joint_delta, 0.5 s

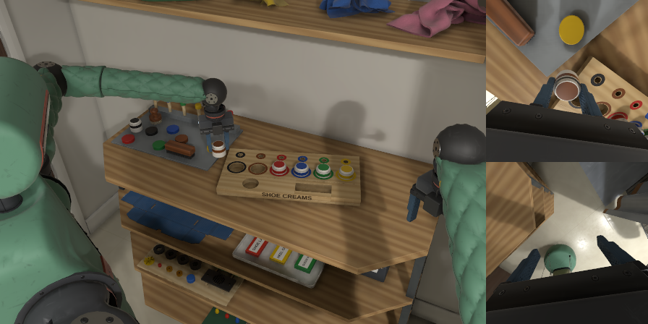R joints 70 48 -52 107 -97 115 -128, 752 -288 1080, 0 0 -100, 0 -100 0, 110. L joints 80 74 -89 110 84 -83 103, 679 488 881, 0 0 -100, 92 -40 0, 46. Torso joints 641. Camera 102 -636 1773, 41 68 -61, 84 -54 -5

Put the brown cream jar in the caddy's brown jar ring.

R498501500503499498501500 L508386501463492486394494 T503
